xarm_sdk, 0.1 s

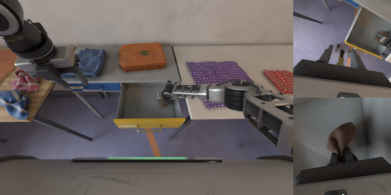R 497 -124 685, 29 1 -96, 1 -100 0, 15. L 337 245 1061, 12 2 -99, 20 -98 1, 55. Base. Head 0 57. Camera 110 0 1325, 54 0 -84, 0 -100 0
right.set_servo_cartesian([496.9, -124.2, 684.8, -179.9, -16.8, 0.8])
right.set_gripper_position(114)
left.set_servo_cartesian([336.7, 245.3, 1061.4, 179.7, -6.8, 11.6])
left.set_gripper_position(426)
base.move(0.0, 0.0, 0.0)
head.move(0.0, 57.4)

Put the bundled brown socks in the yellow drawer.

right.set_servo_cartesian([498.9, -124.3, 678.8, -179.8, -16.9, 1.0])
right.set_gripper_position(70)
base.move(-0.1, 0.0, 0.0)
